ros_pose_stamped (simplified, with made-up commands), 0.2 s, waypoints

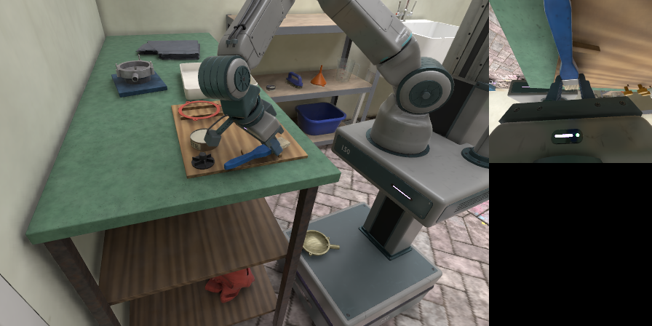R 448 -42 854, -56 -13 -82, 22 -98 1, 31. Base. Camera 729 404 1195, -34 -72 -60, -91 41 3
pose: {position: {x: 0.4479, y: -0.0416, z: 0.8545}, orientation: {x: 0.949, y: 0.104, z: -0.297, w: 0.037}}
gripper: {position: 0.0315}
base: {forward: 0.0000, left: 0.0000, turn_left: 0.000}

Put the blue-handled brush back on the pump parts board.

pose: {position: {x: 0.4479, y: -0.0416, z: 0.8534}, orientation: {x: 0.949, y: 0.104, z: -0.297, w: 0.037}}
gripper: {position: 0.0455}
